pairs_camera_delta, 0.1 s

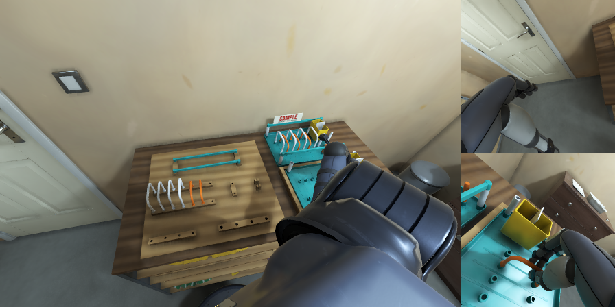R 468 94 792, 9 66 74, 98 -20 6, 5, tips 15 36 125, 24 56 126, 7 56 126, -9 38 63, -21 39 56. L -464 240 227, 0 66 75, 66 56 -50, 96, tips 15 12 123, 21 -106 124, 4 -106 125, -13 -107 122, -28 -104 102. Base. Head -41 49. Camera 758, 0 -66 -75

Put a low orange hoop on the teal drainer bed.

R: position x=+0 y=+0 z=+0 grip=+5 thumb thumb_x=+0 thumb_y=-3 thumb_z=+0 index index_x=+0 index_y=+3 index_z=+0 middle middle_x=+0 middle_y=+3 middle_z=+0 ring ring_x=+0 ring_y=+1 ring_z=+0 little little_x=+0 little_y=+0 little_z=+0 | L: position x=+0 y=+0 z=+0 | base forward=+0 left=+0 turn_left=+0.0
